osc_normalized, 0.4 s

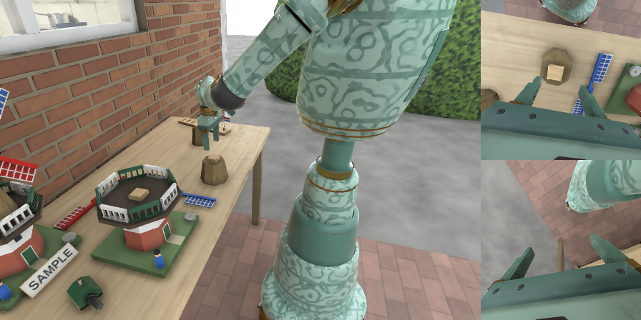R 134 -320 959, -1 0 -100, 0 100 0, 110. L 445 128 918, 0 0 -100, -20 98 0, 72. Base. Camera -165 856 1402, 47 -72 -51, -84 -54 -1

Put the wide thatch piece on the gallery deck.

[0.001, -0.002, -0.001, 0.000, 0.000, 0.000, -1.00, 0.011, -0.056, -0.134, -0.004, -0.001, -0.011, -0.31, 0.000, 0.000, 0.000]
